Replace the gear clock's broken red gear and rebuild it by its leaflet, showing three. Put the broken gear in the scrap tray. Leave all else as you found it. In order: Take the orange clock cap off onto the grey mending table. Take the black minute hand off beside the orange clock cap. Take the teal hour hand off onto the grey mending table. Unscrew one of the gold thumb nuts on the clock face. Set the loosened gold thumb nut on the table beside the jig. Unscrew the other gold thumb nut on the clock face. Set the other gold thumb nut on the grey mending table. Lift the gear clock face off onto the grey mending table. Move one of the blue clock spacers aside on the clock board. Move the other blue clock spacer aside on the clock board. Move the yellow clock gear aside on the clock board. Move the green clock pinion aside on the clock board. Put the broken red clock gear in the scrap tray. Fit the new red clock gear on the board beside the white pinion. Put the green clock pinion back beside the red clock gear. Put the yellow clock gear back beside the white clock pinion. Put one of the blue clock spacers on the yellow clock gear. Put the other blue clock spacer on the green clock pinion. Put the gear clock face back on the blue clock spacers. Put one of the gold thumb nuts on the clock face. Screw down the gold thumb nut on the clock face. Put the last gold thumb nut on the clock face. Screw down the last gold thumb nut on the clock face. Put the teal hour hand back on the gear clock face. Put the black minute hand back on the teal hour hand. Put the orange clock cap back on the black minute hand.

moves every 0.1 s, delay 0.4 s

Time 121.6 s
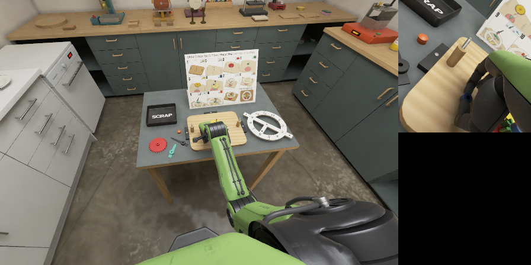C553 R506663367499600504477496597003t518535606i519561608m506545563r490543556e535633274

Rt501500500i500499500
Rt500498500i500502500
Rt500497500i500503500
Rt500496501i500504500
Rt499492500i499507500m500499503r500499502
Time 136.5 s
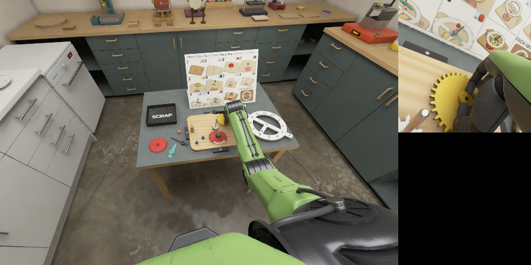C553 R538662398500600503515497599008t518531606i518564608m507545563r490543556e548619300

R493476483t498489502i499509501m500500506
R487478470499498500500t498490501m500500506r500499505
R483483460498496500500t499496500i499504500m500500506r500499505
R480485456498495500500m500499505r500499505
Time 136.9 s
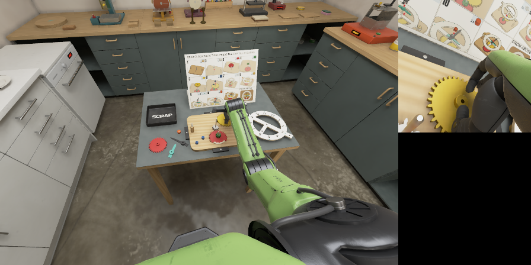C553 R538659398500600503516497599013t518528606i518567607m507545564r490543557e549619300

R480486455498494500500
R480491458498493500500
R482499463498493500500
R488513477498495500500
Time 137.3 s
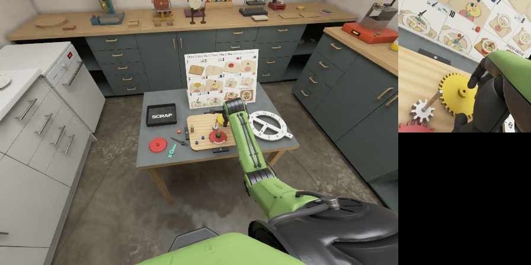C553 R533650385500600503513497599028t516517607i516576608m507544572r490541564e550624293

R495525491
R498526499499499500500
R499520500500499500500
R499510500
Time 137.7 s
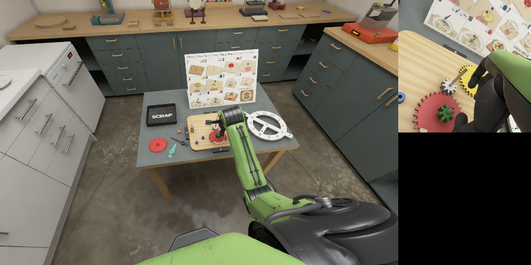C553 R526647369500600501504499600028t516517606i516577608m506543574r490541566e549630282

hold
R499500500500500500500
hold
R500501500
